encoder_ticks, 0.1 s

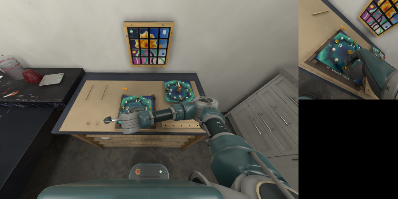R joints 60 16 -93 122 22 -104 99, 384 87 886, 0 0 -100, 100 0 0, 9, tips 16 34 124, 24 58 125, 7 60 125, -10 43 56, -22 42 51. Torso joints 730. Base. Head 0 54. Camera 126 -2 1442, 59 0 -81, 0 -100 0
2727,2230,985,3436,2303,867,3176,9,16,34,124,24,58,125,7,60,125,-10,43,56,-22,42,51,730,0,0,2048,2049,2662

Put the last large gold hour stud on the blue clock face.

2724,2231,982,3431,2299,873,3175,0,17,50,119,23,51,122,6,51,121,-10,44,55,-21,42,51,730,0,0,2048,2049,2661
